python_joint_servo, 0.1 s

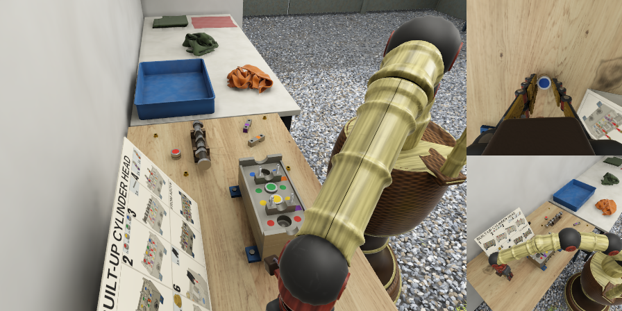R joints -44 46 17 55 0 61 -62, 584 537 45, 0 1 -100, 96 27 0, 34. Torso joints 161. Base. Camera 722 709 659, -15 -76 -63, -98 18 1
arm.servo_j([-0.767, 0.805, 0.299, 0.966, 0.008, 1.063, -1.078])
arm.gripper.move(0.034)
torso.move(0.161)
base.move(0.000, 0.000, 0.000)

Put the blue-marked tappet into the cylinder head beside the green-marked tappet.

arm.servo_j([-0.754, 0.700, 0.323, 1.045, 0.010, 1.024, -1.092])
arm.gripper.move(0.000)
